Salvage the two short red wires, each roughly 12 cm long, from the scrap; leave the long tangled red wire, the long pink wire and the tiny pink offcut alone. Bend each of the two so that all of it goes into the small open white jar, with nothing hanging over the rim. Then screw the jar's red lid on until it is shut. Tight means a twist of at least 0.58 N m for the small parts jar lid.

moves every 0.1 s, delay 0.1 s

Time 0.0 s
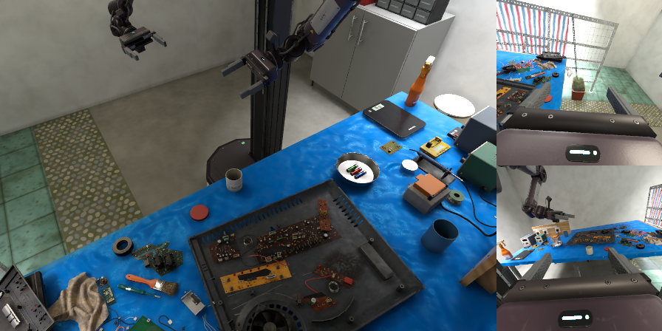C546 R411630517569507428428511432110e395573625 L487624451416529455451491586110e563547441

R501499501 L501499501
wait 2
L500500501
R502499499500500500468 L500500499500500499460
R506498494500501501500 L502501493501498498460
R510496490500502501500 L504501487502497497460e490490492
R512495487501502501500e500501499 L505501483503497495460e490483493
R520493477501504502500e502508498 L508503471505494492460
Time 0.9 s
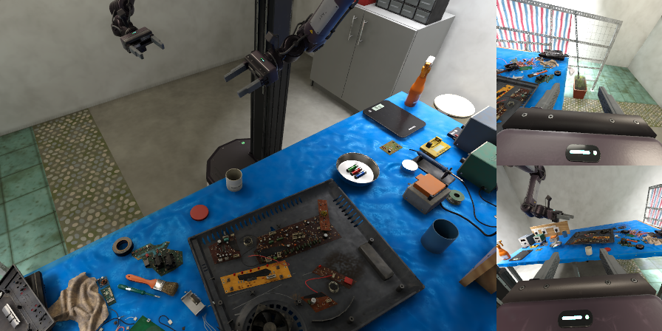C546 R414630514568508427427510433078e395574625 L488624448418533454448491585067e560545439

R529490467501505502500 L512504455507490487464
R533488463502506502500 L512504453508489486500
R533488462502506503500 L512505458509490486500
R533488463502506503500 L514503460508490486500
R533488464502506503500 L516499461507490487500
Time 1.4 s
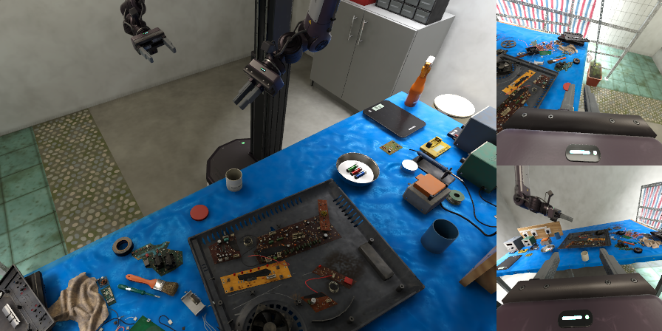C546 R429625497561513422421509440078e396579622 L494627427435555448434492575017e546522435

R533488464502507503500 L519495461505492491500e466460509
R533488464502507503500 L521493461504495494500e474473508
R533488463502506503500 L523491461e483482506
R533488463502506503500 L525489460501499498500
R533488463502506503500 L529487459501499498500
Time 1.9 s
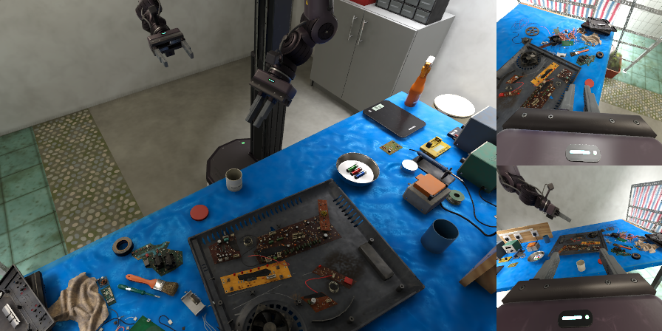C546 R447618475550519416414507450078e398588607 L504625404450569447425497566017e530503439

R533488463501506502500 L530484459501498498500
R532488464501506502500 L529483462e499497502
R532488465502506503500 L528484465500499499500e501500500
R532488464502506503500 L528484466501499498500e504503499
R532487464502506503500 L528484465e506504498
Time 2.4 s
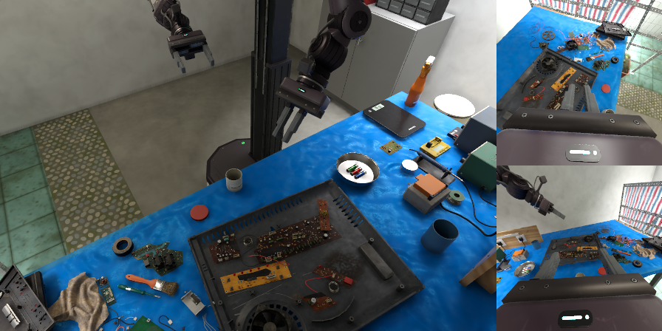C546 R466612454540524411408504460078e405596585 L521617382454571448424498564017e530500440

R532487464502507503500 L528484465500499498500
R531488465502506503500 L529485466500498498500
R526490473501505502500 L528484465
R518492482500504501500 L528484466501499499500
R509496492 L528483466501499498500
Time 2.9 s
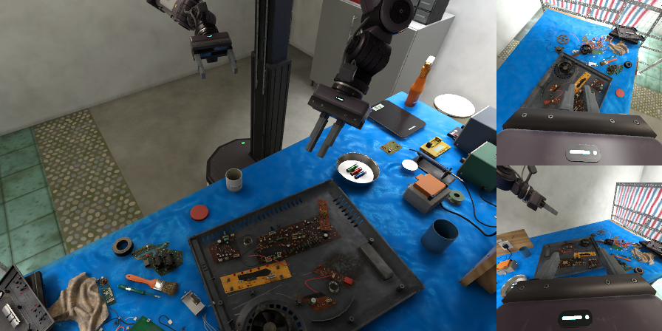C546 R483606434528529408404500471078e419598562 L536610361457573448422499563017e536504439

L526483467500499498500e516521494
R499499502500500500500 L521487474500499498500
L516491482500499499500
L509494491
hold
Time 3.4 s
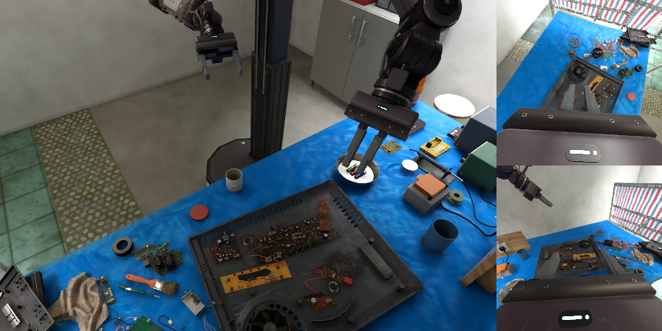C546 R485605432526529408404500472078e421597559 L549603345459576449421500562017e544512438

hold
hold
hold
hold
R500499502 L500499503
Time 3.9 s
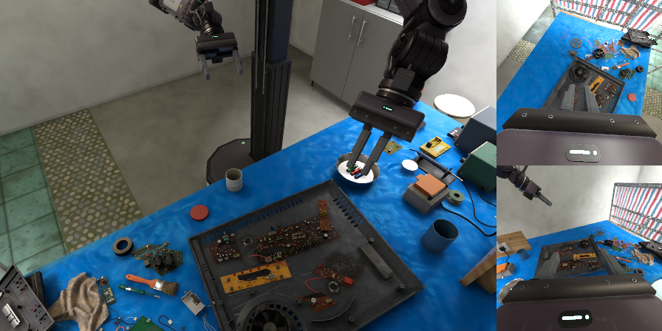C546 R485605432527529408404500472078e421597559 L550602344460575448421500561017e544513438

R501499503 L500498504
hold
hold
hold
hold
R500500502 L500500502
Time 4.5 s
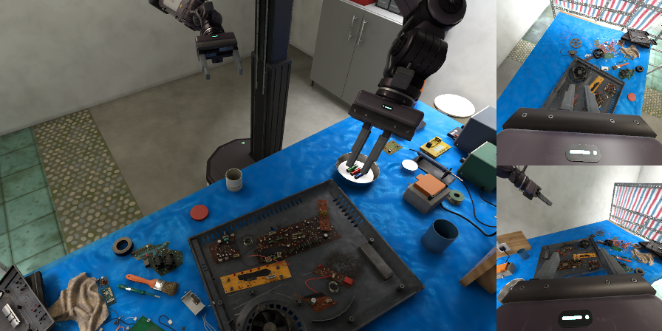C546 R485605432527529408404500472078e421597559 L550602344460575448421500561017e544512438

R500502502e503504498 L500502502e501507499
R500506502e503508498 L500505502e500511499
R500509502e502511497 L500509502e501514499
R500512501e502513497 L500512502e502517499
R501516501e502516497 L500516502e502520499
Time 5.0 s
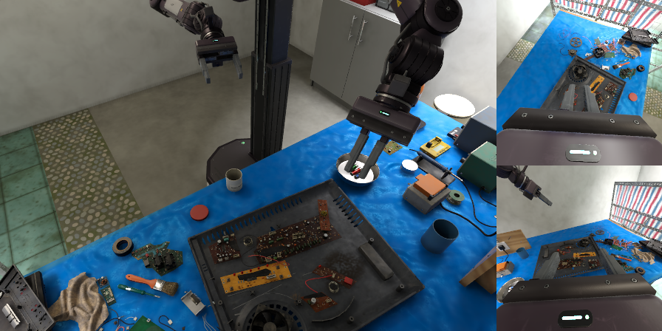C546 R485608432527529408404500472078e421600559 L550606344460575448421500561017e544515438

R501519502e502518497 L501518502e502523499
R500521502e501520498 L501521502e502525499
R500524502e502521498 L500524502e502527498
R500522502e502520498 L500521502e502525499
R500519502e502519498 L500519502e502523499
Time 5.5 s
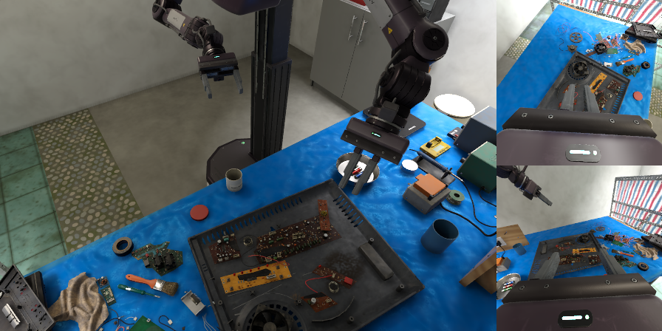C546 R485621432527529408404500472078e421611559 L550618344460575448421500561017e544527437

R500516502e501518497 L500517502e501522499
R500517501e501518497 L500517502e501522499
R501518501e502519497 L500517502e502522499
R501518502e502519497 L500517502e502522500
R500519502e501519498 L500519502e502523499
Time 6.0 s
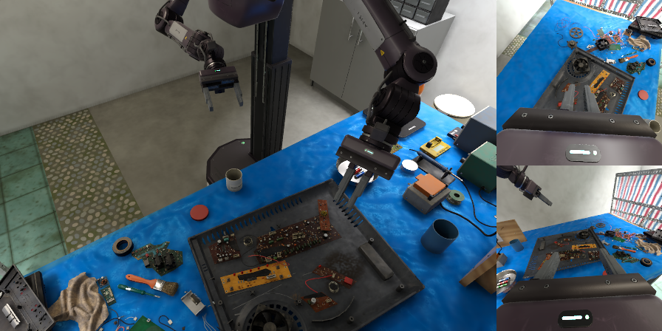C546 R485632432527529408404500472078e421622559 L550629344460575448421500561017e544537437

R500518501e501519498 L500518502e501523499
R500519501e502519498 L500519502e501523499
R500517502e501519498 L500517502e501522499
R500519502e501519498 L501518502e502523500
R500519502e501519497 L500518502e502523500
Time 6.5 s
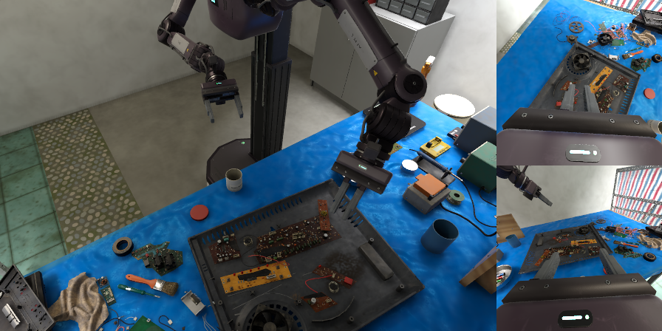C546 R485642432527529408404500472078e421633559 L550640344460575448421500561017e544548437

R500518501e501519497 L500518502e501523499
R500518501e502519497 L500517501e501523499
R501518501e502519498 L500517501e502522499
R501518502e502519498 L500518502e502522500
R500518502e501519498 L500518502e501522499
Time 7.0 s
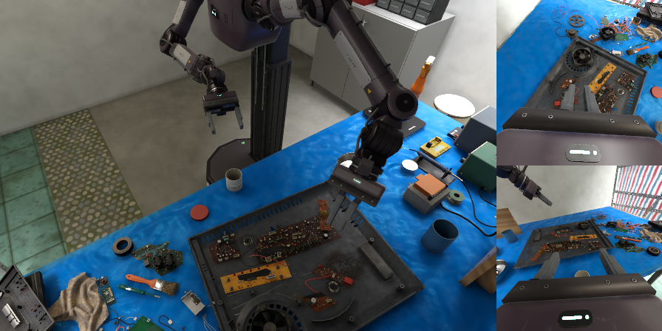C546 R485653432527529408404500472078e421644559 L550650344460575448421500561017e544559437

R500518502e501519498 L501517502e501522499
R500518501e501519497 L500517502e501522500
R500519501e501520497 L500519502e501523500
R500520502e501520498 L500520502e501524499
R501520502e502520498 L500520501e502524499
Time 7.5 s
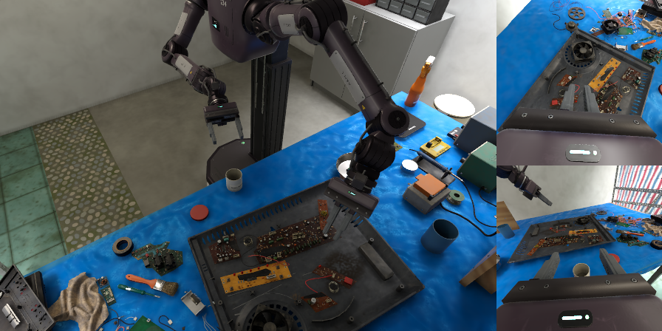C546 R485664432527529408404500472078e421655559 L550662344460575448421500561017e544570437

R501519501e502520498 L500518501e502523499
R500518501e501519498 L500518502e501522499
R500518502e501519498 L500518502e501522499
R500519502e501519498 L500518502e501522499
R500518501e501519498 L500517502e501522500
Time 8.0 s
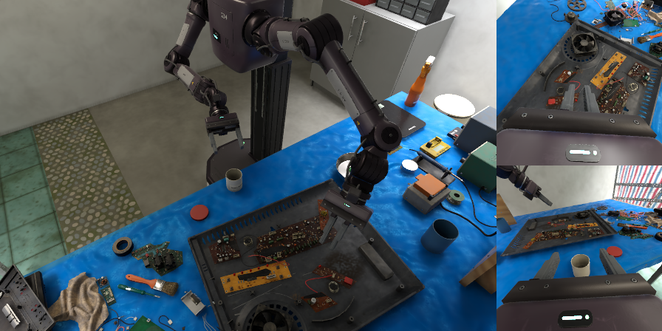C546 R485675432527529408404500472078e421666559 L550673344460575448421500561017e544581437

R500519501e501520498 L501518501e502523500
R500520501e501520498 L501520501e502524499
R501520501e501519498 L500519502e501523499
R500518501e501519498 L500517502e501521499
R500517502e501519498 L500517502e501521500
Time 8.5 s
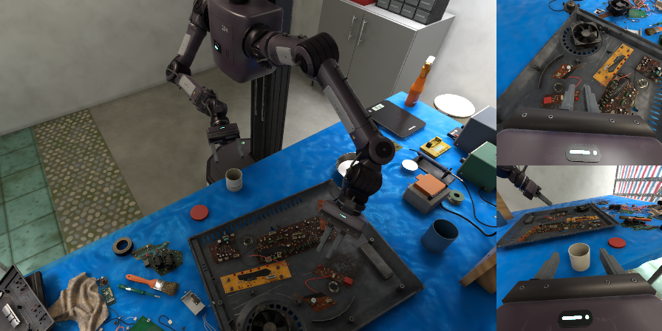C546 R485687432527529408404500472078e421677559 L550684344460575448421500561017e544592437

R500516502e501519498 L500516502e501521500
R500514501e501519497 L500513501e500520500
R500510501e501515497 L500510501e500517500
R501506501e501509498 L500506501e501511500
R501503501e501503498 L500502502e501506499
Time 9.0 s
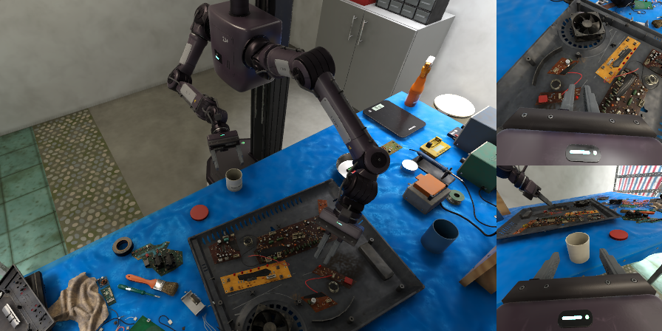C546 R485694432527529408404500472078e421687559 L550692344460575448421500561017e544602437

Re501501498
hold
hold
hold
Re497495497
Re490488493
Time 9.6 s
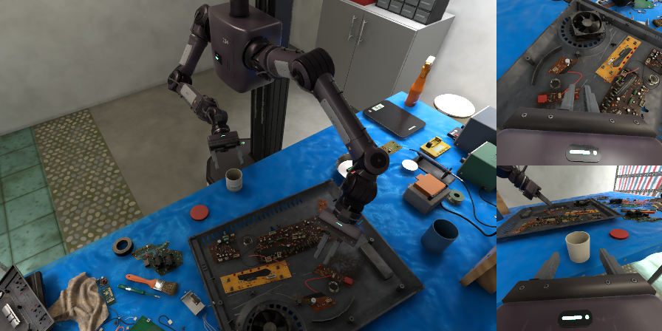C546 R485695432527529408404500472078e421688559 L550692345459575448421500561017e544603438

Re486482490
Re485480488
Re486479488
R502500499 L499502498
R503502494 L496506494
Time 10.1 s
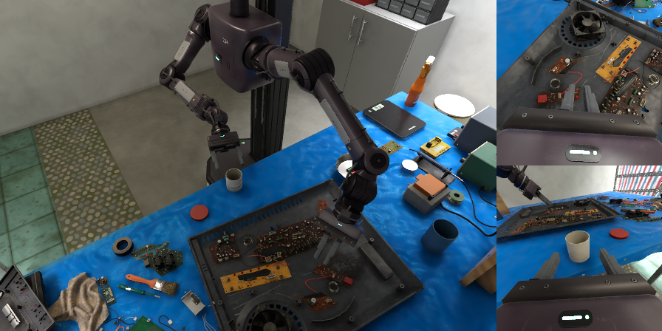C546 R485695432526529408404500472078e414679554 L550692345460575448421500561017e544603438

R505506488 L494512490
R506508484 L491516485
R507509482 L492516486
R507509481 L494513491
R506507485 L496510496
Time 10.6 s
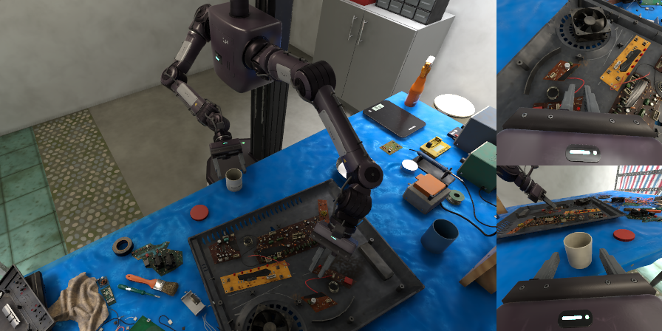C546 R488699424527529408404500472078e419678548 L546700338459575448421500562017e546611435

R504505489 L499509500
R502502494 L500507501
R501500499 L500505502
L500503502
hold
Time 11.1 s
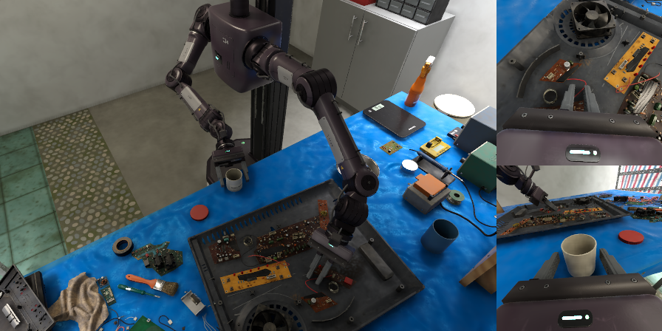C546 R490701419527529408404500472078e424677544 L545704336459575448421500562017e547615435

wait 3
R500500500
hold
R500499500
hold
hold
L500504502501499499497
hold
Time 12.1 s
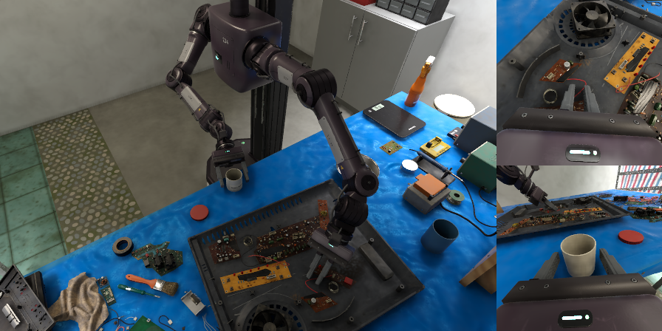C546 R490701419527529408404500472078e424677544 L545704336459575448421500561017e547615435

L500504502500500500500
L501504502500500500497
hold
L501504501500500499497
hold
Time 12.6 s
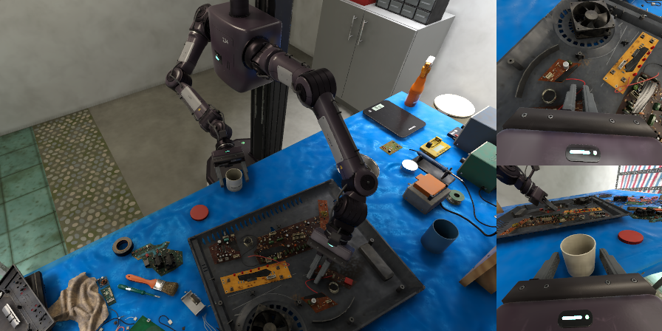C546 R490701419527529408404500472078e424677544 L545704336459575448421500561008e547615435

L501504502501499500497
hold
hold
hold
L502502502
L502499502
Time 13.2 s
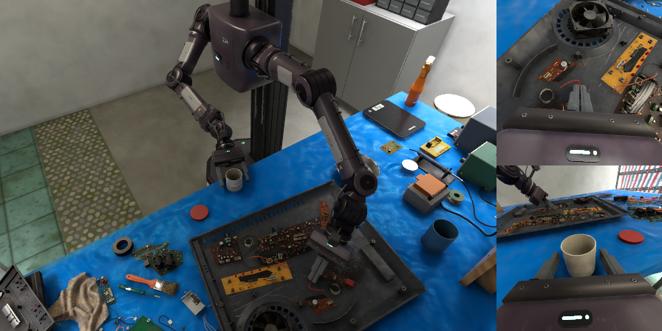C546 R490701419527529408404500472078e424677544 L545704336460575448421500561001e547615435

L503492503
L502483504
L502473506
R499499502 L503469508
L503472507
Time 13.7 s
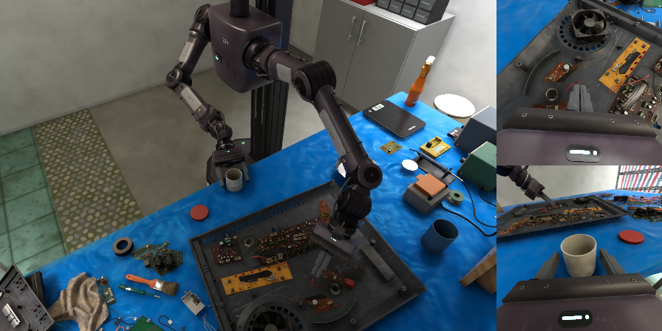C546 R490701418527529408404500472078e424677544 L546696337460576448421500561001e546610436

L503480505
L502489504
L501495502
hold
hold
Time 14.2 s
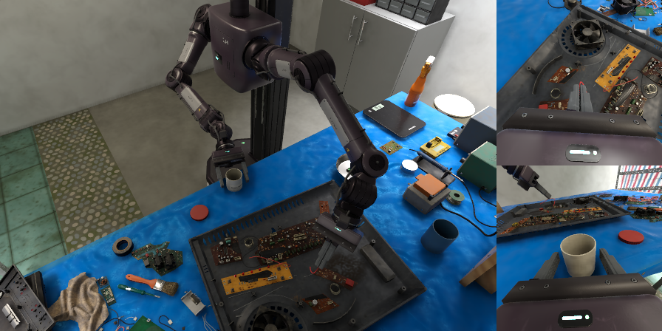C546 R490701418527529408404500472078e424677544 L547689339460576448421500561001e545604437

hold
hold
hold
L500499502
hold
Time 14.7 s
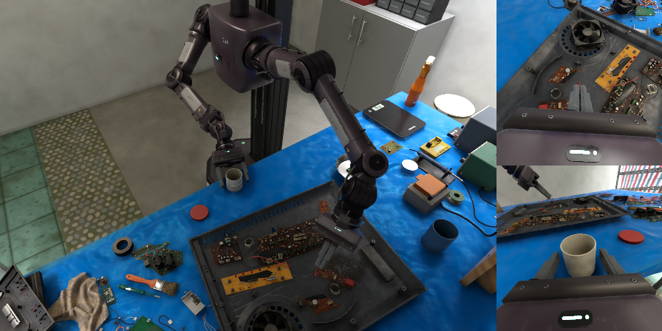C546 R490701418527529408404500472078e424677544 L547689339460576448421500561001e545604437

hold
hold
hold
hold
hold
